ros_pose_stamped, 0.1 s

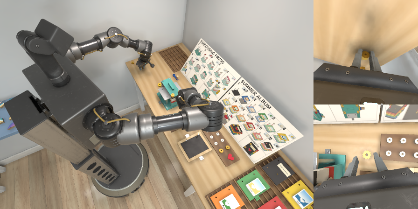R 582 -290 71, 50 -4 -87, -7 -100 0, 46. L 630 277 18, 1 34 -94, -100 3 0, 22. Base. Camera 30 -571 1027, 36 41 -84, 72 -70 -4
right_pose: {position: {x: 0.5819, y: -0.2905, z: 0.0711}, orientation: {x: 0.966, y: -0.033, z: 0.258, w: 0.010}}
right_gripper: {position: 0.0457}
left_pose: {position: {x: 0.6297, y: 0.2767, z: 0.0182}, orientation: {x: -0.686, y: 0.706, z: 0.121, w: 0.125}}
left_gripper: {position: 0.0221}
base: {forward: 0.0000, left: 0.0000, turn_left: 0.000}

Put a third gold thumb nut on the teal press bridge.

right_pose: {position: {x: 0.5818, y: -0.2904, z: 0.0714}, orientation: {x: 0.966, y: -0.033, z: 0.257, w: 0.010}}
left_pose: {position: {x: 0.6296, y: 0.2720, z: 0.0472}, orientation: {x: -0.689, y: 0.708, z: 0.104, w: 0.112}}
left_gripper: {position: 0.0000}
base: {forward: -0.0001, left: 0.0000, turn_left: 0.000}
